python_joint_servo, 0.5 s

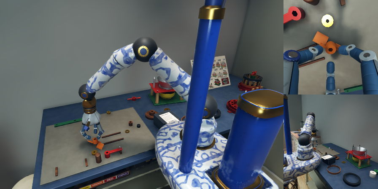R joints -55 42 6 92 -5 46 25, 326 437 80, 1 0 -100, 79 62 1, 37, tips 0 -27 146, 22 13 146, -23 13 147. Torso joints 590. Base. Camera -413 479 686, 82 -34 -47, -39 -92 0
arm.servo_j([-0.956, 0.727, 0.098, 1.607, -0.094, 0.807, 0.429])
arm.gripper.move(0.037)
arm.move_thumb(0.000, -0.027, 0.146)
arm.move_index(0.022, 0.013, 0.146)
arm.move_middle(-0.023, 0.013, 0.147)
torso.move(0.590)
base.move(0.000, 0.000, 0.000)

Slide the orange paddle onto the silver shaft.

arm.servo_j([-0.959, 0.784, 0.092, 1.613, -0.101, 0.743, 0.433])
arm.gripper.move(0.044)
arm.move_thumb(0.000, -0.030, 0.146)
arm.move_index(0.026, 0.015, 0.146)
arm.move_middle(-0.026, 0.015, 0.147)
